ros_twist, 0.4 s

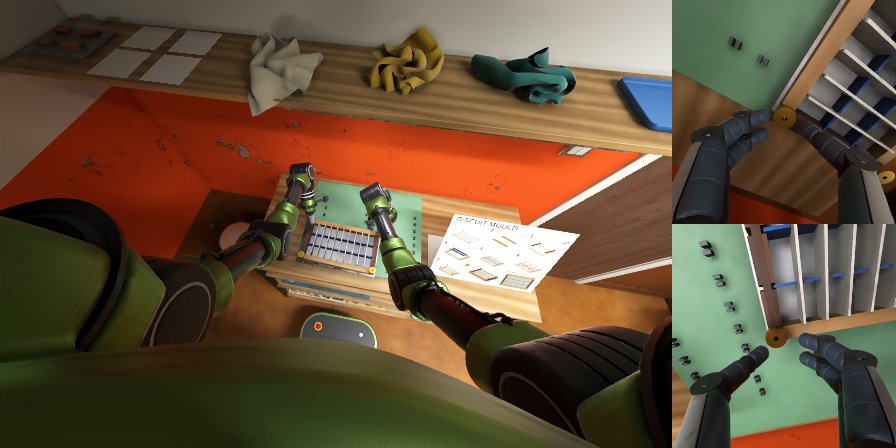R 558 -93 911, 1 6 -100, 12 99 6, 33, tips 0 -25 146, 12 24 147, -12 24 147. L 564 211 901, 1 1 -100, -91 -41 -1, 33, tips 0 26 146, 12 -24 147, -12 -24 147. Base. Camera 99 12 1789, 45 8 -89, 18 -98 0

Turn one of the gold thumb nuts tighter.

right_twist: {linear: {x: 0.002, y: 0.001, z: 0.003}, angular: {x: -0.05, y: -0.04, z: 1.90}}
right_gripper: {position: 0.033}
right_thumb: {thumb_x: 0.000, thumb_y: 0.000, thumb_z: 0.000}
right_index: {index_x: 0.000, index_y: 0.000, index_z: 0.000}
right_middle: {middle_x: 0.000, middle_y: 0.000, middle_z: 0.000}
left_twist: {linear: {x: 0.008, y: 0.004, z: 0.007}, angular: {x: 0.00, y: 0.00, z: 1.79}}
left_gripper: {position: 0.033}
left_thumb: {thumb_x: 0.000, thumb_y: 0.000, thumb_z: 0.000}
left_index: {index_x: 0.000, index_y: 0.000, index_z: 0.000}
left_middle: {middle_x: 0.000, middle_y: 0.000, middle_z: 0.000}
cmd_vel: {linear: {x: 0.000, y: 0.000}, angular: {z: 0.000}}
